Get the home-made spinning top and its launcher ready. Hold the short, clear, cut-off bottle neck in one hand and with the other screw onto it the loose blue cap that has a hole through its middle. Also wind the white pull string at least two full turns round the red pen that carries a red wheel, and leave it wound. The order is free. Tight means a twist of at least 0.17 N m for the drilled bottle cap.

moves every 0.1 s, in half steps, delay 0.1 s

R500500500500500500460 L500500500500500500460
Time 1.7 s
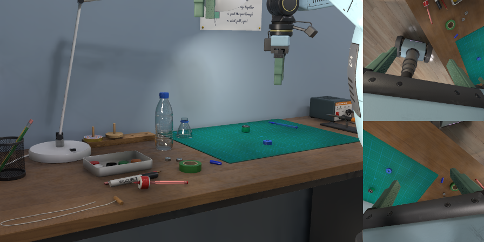C511 R571539579500600500474500403110e643473597 L514495510499600500524500597110e541457442

R500512513500508500460 L502516493500496500460
R502530532500522500460 L505542483500488500460
R503546549500536500461 L504566473500482500461
R505558563500546500500 L506586467500476500500
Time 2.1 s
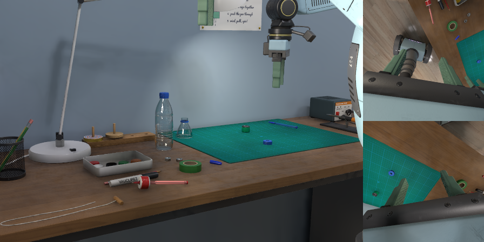C511 R572545585500600500460500408057e644475597 L514503507499600500517500599057e538456437

R504564569500550500500 L508594465500474500500e485500456
R506566570500552500500 L508594465499474498500e488502463
R507566572500552500500 L508594462499474498500e485504469
R504566571501550502500 L508594462500474500500e484508471
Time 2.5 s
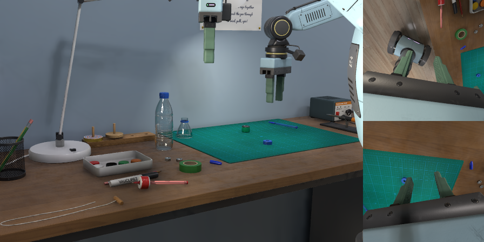C511 R573559600500600499428499430047e643478599 L516524499499600500497500600047e535457428

R503566570503550500500 L508594462500474500500e488508479
R506566570502552499500 L507594464500474500500e489510486
R505566573500552500500 L507594464500474500500e487512493
R504566571501550502500 L508594465502474499500e487514497
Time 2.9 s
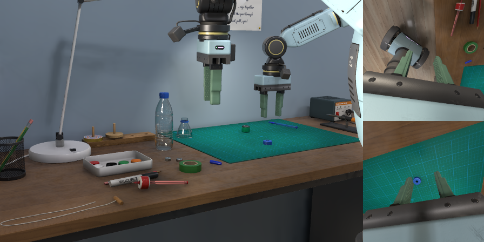C511 R574574616500600499407500463047e640485603 L518545491499600500477500597047e532459425

R505560563501546502500 L508594465500474500500
R504550553500538500500 L508594462500476500500e477530500
R503532536500526500500 L508586465500478500500e466544489
R499512514 L506572472500480500500e462550485
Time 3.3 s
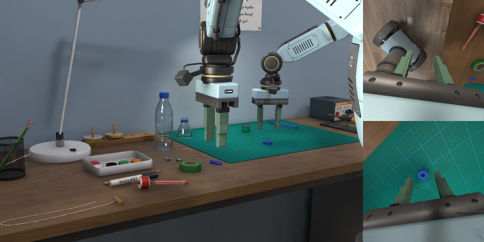C511 R576585627500600499400500490047e638493606 L519565483500600500460500592047e527466424

L503546482500486500500e473536489
L502518493
hold
hold
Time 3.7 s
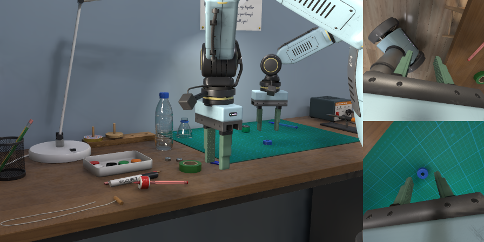C511 R575585627500600500400500491047e637493606 L520571481500600500454500589047e524470423

R500504500
R504526505
R509548508
R506552511
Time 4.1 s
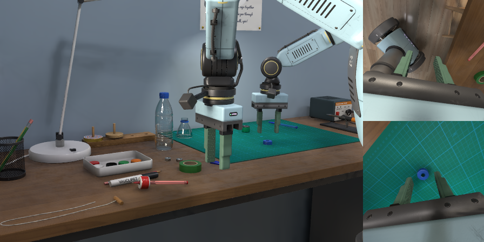C511 R576591628500600500400500491047e637497607 L520571481500600500454500589047e524470423

R499544508
R497526505
hold
hold
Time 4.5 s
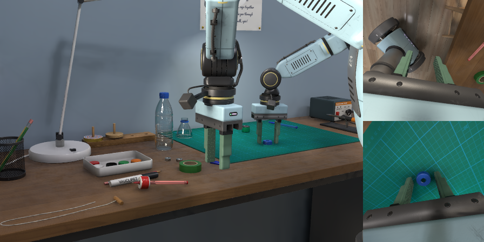C511 R576597629500600500400500491047e636502608 L520571481500600500454500589047e524470423

R500498500500500500496
hold
R500500500500500500496
hold
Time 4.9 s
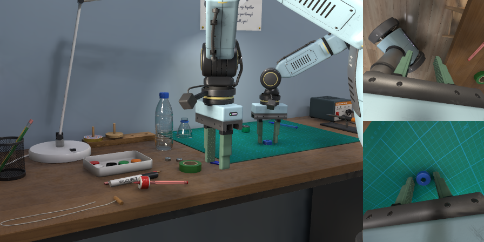C511 R576597629500600500400500491039e636502608 L520571481500600500454500589047e524470423

R500500500500500500496
hold
R500500500500500500496
hold
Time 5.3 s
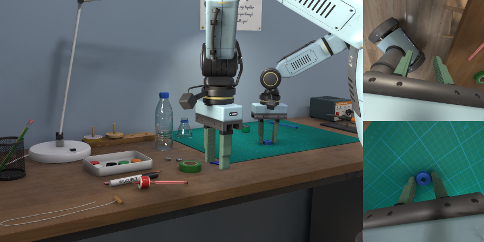C511 R576597629500600500400500491031e636502608 L520571481500600500454500589047e524470423

R500500500500500500496
hold
R500500500500500500496
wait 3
R493478485
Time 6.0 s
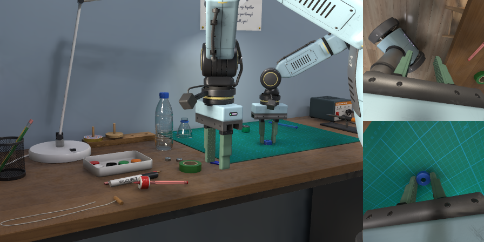C511 R576597629500600500400500491029e636502608 L520571481500600500454500589047e524470423

R485460469
R476462445
R468478426
R462492415
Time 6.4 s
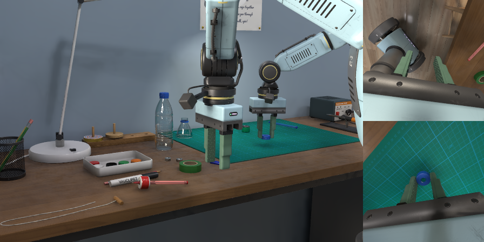C511 R571590618500600500400500491029e636499607 L520571481500600500454500589047e524470423

R460502409
R458504408500500500500
R457504409
R458504410
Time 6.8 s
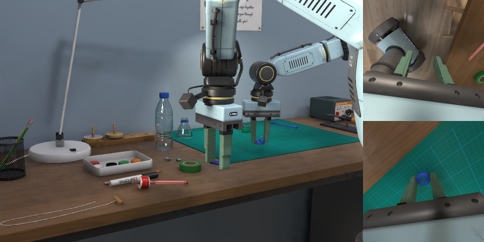C511 R562590598500600500400500491029e634518609 L520571481500600500454500589047e524470423

R457504412
R457504409
R457504409
R458504408
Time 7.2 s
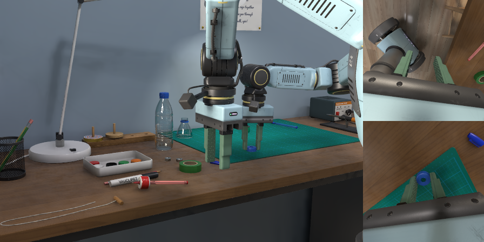C511 R552591578500600500400500491029e623542604 L520571481500600500454500589047e524470423

R457504409e420548475
R457504409e417522480
R457504409e416514476
R458504408e413506473
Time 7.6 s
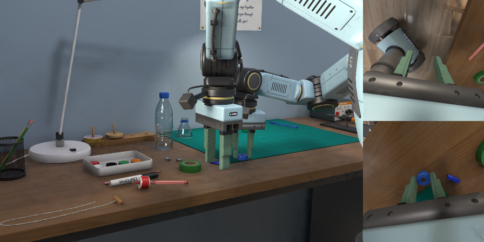C511 R543591558500600500400500491029e605550598 L520571481500600500454500589047e524470423

R458506408e413498473
R461506413e418500466
R463508422e430512459
R472518440e453518461
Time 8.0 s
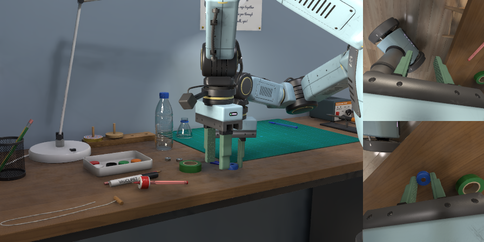C511 R534593539500600500400500491029e587551591 L520571481500600500454500589047e524470423

R481526461
R488526476
R492522484
R495512491
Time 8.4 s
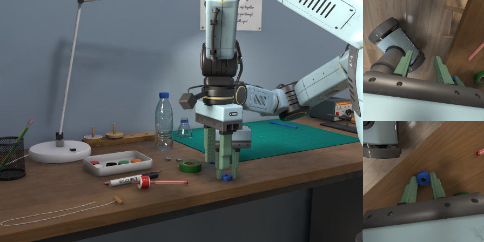C511 R531597533500600500400500491029e583554586 L520571481500600500454500589047e524470423

R499508496499500498500
hold
hold
R502506499500500500521
hold
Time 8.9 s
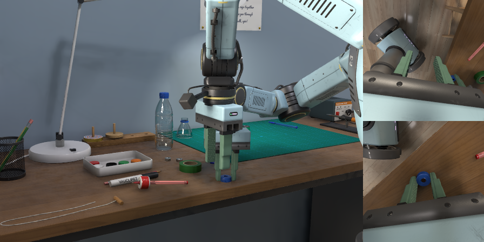C511 R531597532500600500400500491029e583555585 L520571481500600500454500589047e524470423

hold
R500502503
R500488503
R500462503e486472511
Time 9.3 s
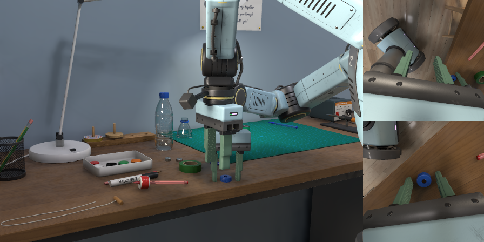C511 R531598532500600500400500491050e583555585 L520571481500600500454500589047e524470423

R497444513503488500526e480444526
R495444535510470502500e487430534
R491462562517444505500e503436536
R487486585525422505500
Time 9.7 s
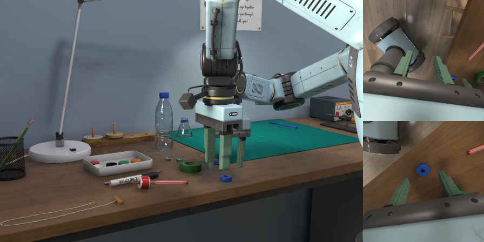C511 R530587537498600505403499475076e580542592 L520571481500600500454500589047e524470423

R484500601531408503500
R484504604534404498500
R484504604539404494500
R482504602541406490500
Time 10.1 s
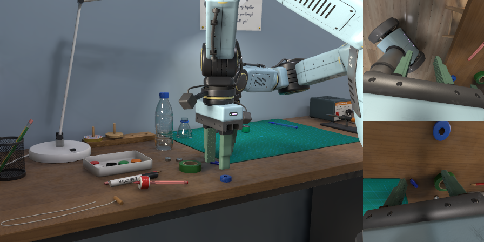C511 R526587559488596524440512421076e588534599 L520571481500600500454500589047e524470423

R482504605543408486500
R482502605546410483500
R482502602549412481500 L503504513
R481502600551414477500 L509510534
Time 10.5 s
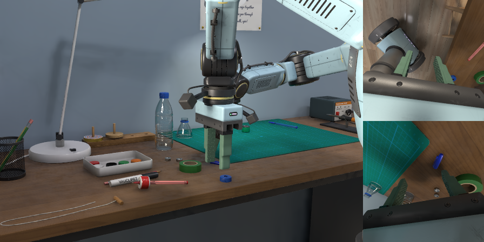C511 R522588582475587542505544411076e597529604 L520571481500600500454500589047e524471424

R482502602553418473500 L515516557
R482500602557418472500 L519522575
R484500601560422469500 L521524583
R483500599562426465500 L521524583e512532578
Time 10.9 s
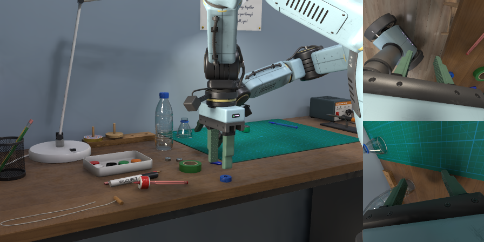C511 R519588604461574555561566455076e605526607 L523575495500600500454500589047e524476437

R481500600565430463500 L523524585
R481500600568434463500e517488505 L523524585e508552563
R482500602571436460500e511490504 L523524585e501568556
R481498600574440461500e507496502 L521524583e500580551
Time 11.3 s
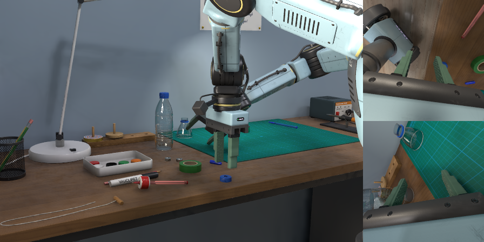C511 R515588626448556564583549524076e609523608 L528580513500600500454500589047e526487452

R484498591569448462500 L520522579e508574548
R487500575560460466500 L517518566502500499500e511566542
R492500550542474479500 L513512544e510546528
R495500522521488491500 L505506519
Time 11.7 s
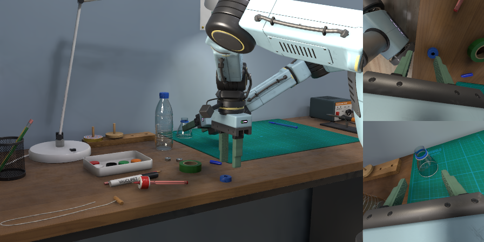C511 R511588644437539567575505566076e608524608 L532584528501600500454501589047e528501461

hold
R499498498500500500500
hold
R501500502 L500500500
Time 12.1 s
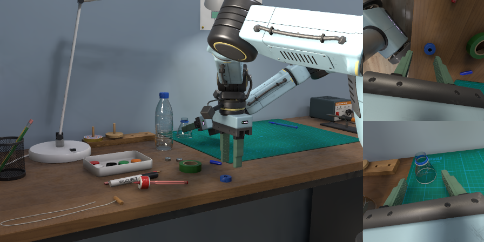C511 R511588645436538567572499569076e608524608 L532585530500600500454500589047e528502461

R492506512498500501500 L495512504
R474516534 L486536511e501540507
R461522544 L484552515e502562512
R462522542 L490552513e503556510
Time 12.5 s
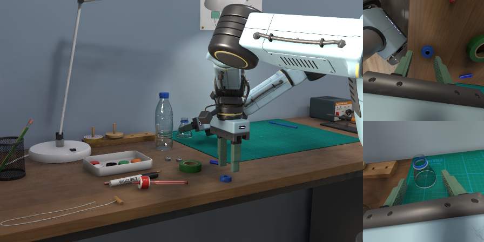C511 R506590651436538567572500569076e602526606 L530591532501600500454500589047e528509462

R474516529 L496536508
L497514503500500503500
hold
L500500500
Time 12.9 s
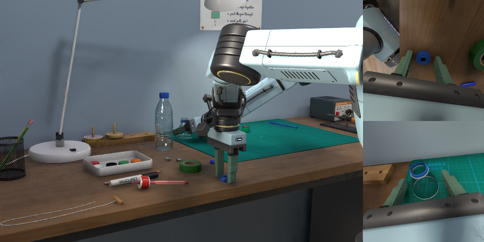C511 R503592655436538567572500569076e598528605 L529596532500600500454500589047e529513464

R500500500500500500495 L500500500500500500495
hold
R500500500500500500495 L500500500500500500495
R500500500500500500495 L500500500500500500495
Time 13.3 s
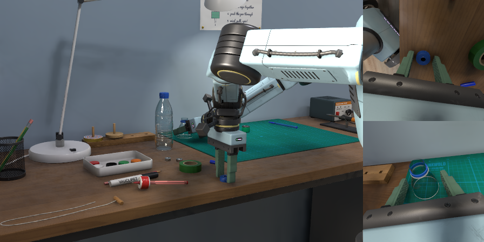C511 R503592655436538567572500569069e598528605 L529596532499600500454500589041e529513464

R500500500500500500495
R500500500500500500495 L500500500500500500495
R500500500500500500495
R500500500500500500495 L500500500500500500495
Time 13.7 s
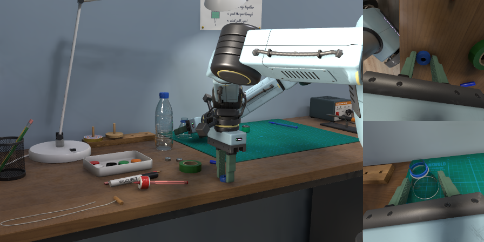C511 R503592655436538567572500569059e598528605 L529596532499600500454500589032e529513464

R500500500500500500495
R500500500500500500495
hold
R500500500500500500495 L500500500500500500495
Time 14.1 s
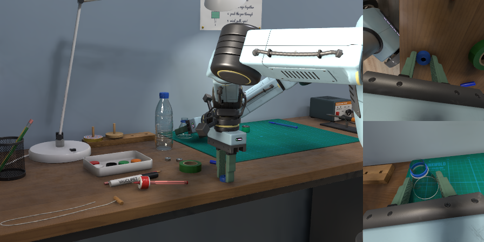C511 R503592655436538567572500569052e598528605 L529596532500600500454500589031e529513464

hold
R500500500500500500495
hold
R500500500500500500495
hold
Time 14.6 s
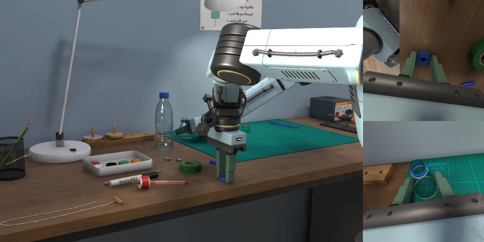C511 R503592655436538567572500569048e598528605 L529596532500600500454500589031e529513464

R500500500500500500505
hold
R500500500500500500505
hold
R501486489 L503486495
R506460469500498500500 L509462485
R512450442500490500500 L512440477500496500500
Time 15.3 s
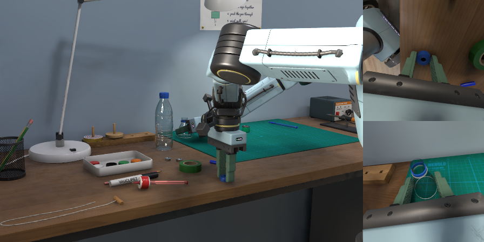C511 R503590653436538567572500569047e601526606 L530594532499600500454500589031e528510462

R516462412500480500500 L513428471500488500500
R516480396501472502500 L511436478499468498500
R517488391501468502500 L507454487499442498500
R519492390500468500500 L505474496499420498500
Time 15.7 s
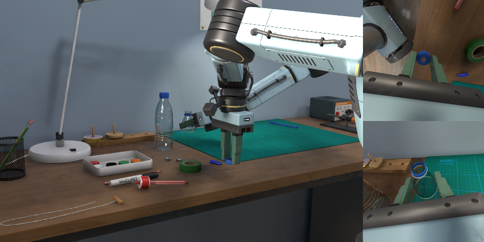C511 R507583634426537556561500580047e612522609 L532580527500600500439500579031e525499457

R519492390500468500500 L500488503500406500500
R517494388500468500500e528490503 L497496505498398501500
R519496387500468500500e523490502 L498498507500396500500
R520498388500468500500 L499496508500396500500
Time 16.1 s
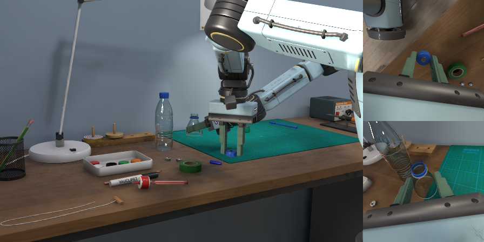C511 R511582610415538537540500591047e619520609 L532577527500600500402500521031e527496458

R520500388500466500500 L498496507500396500500
R521502390498468501500 L498496507500396500500
R521502390498468501500 L499496506499394498500e504498505
R522504387500468500500 L499494506497394500500e502506506
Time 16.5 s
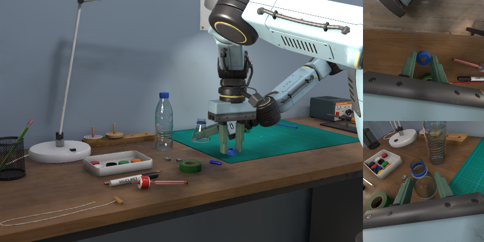C511 R516582586409537516518501598047e621521609 L532577529500600500416500446031e529493460

R520506388500468500500 L497494505497396500500
R522508387500468500500 L498496507500394500500e502502506
R524510390500468500500 L498496507500394500500
R524512390500468500500 L498496507500396500500e500506503
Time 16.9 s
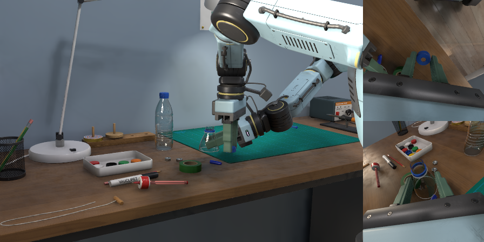C511 R521583561407537494494500600047e618524609 L532576530500600500480500402031e530493461

R523512391500468500500e462516495 L498496507498396501500
R522518400500472500500 L499496506497396500500e503504503
R518526418500480500500 L499494506499394498500e500506503
R513534443500490500500 L497496505500402500500
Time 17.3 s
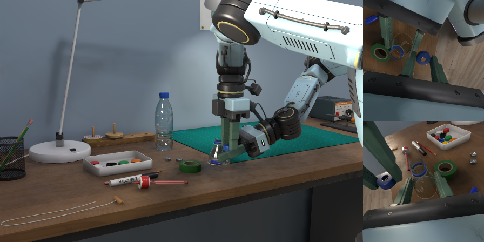C511 R526586539411537474473500596047e609529607 L532574531500600500555500416031e530494462

R507538461 L498496507500418500500
R504534479500498500505 L499498506500444500500
R502518493 L498500501500474500500
L500500500
